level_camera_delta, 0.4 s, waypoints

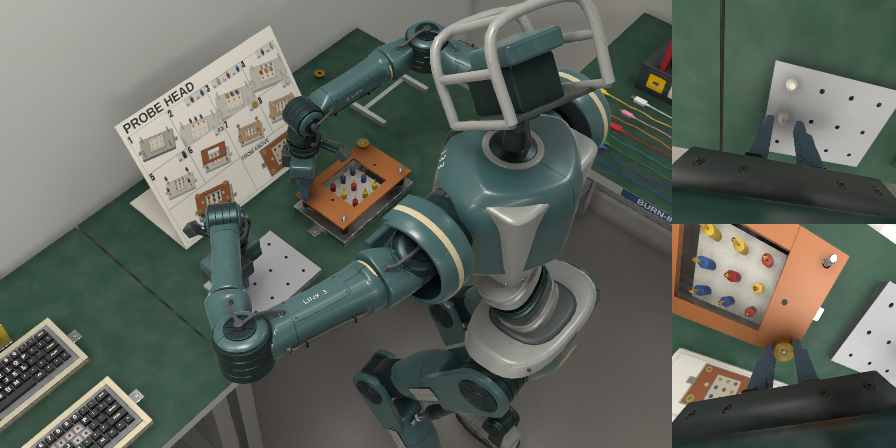R -73 1284 1121, 0 100 0, -8 0 -100, 25. L -204 1304 882, 0 100 0, 68 0 74, 28. Base. Camera 1357, -1 78 62, 100 1 0

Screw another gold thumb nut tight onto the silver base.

R501499498499604499475 L500500500500500500500 B500500500
